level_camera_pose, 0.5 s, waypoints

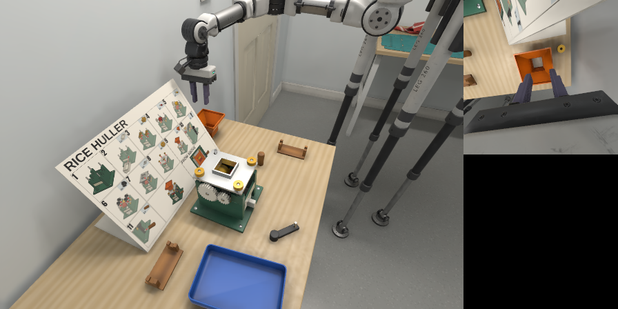R -123 455 759, -3 99 -10, -93 1 37, 35. Base. Camera 614, -2 69 72, 100 2 0
R469614440497599490407501537035 B500500500

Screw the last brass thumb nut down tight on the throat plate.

R451631442497599490406500533035
